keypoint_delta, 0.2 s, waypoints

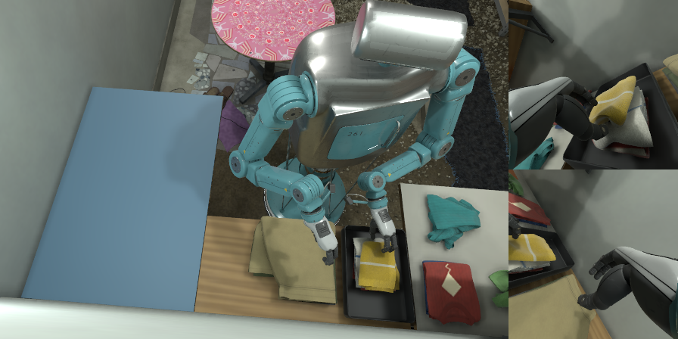R 225 984 176, 8 98 -19, 38 -20 -90, 46, tips 15 16 124, 21 78 125, 4 77 125. L 451 1115 218, 9 89 -45, -39 45 80, 44, tips 15 -17 124, 21 -76 125, 4 -76 125. Base. Camera 1213, 2 92 40, 100 -2 0

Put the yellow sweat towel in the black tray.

R500500499500500502500500502t500500500i500500501m500500500 L500488512497502507501500499t500500500i500499500m500500500 B500500500
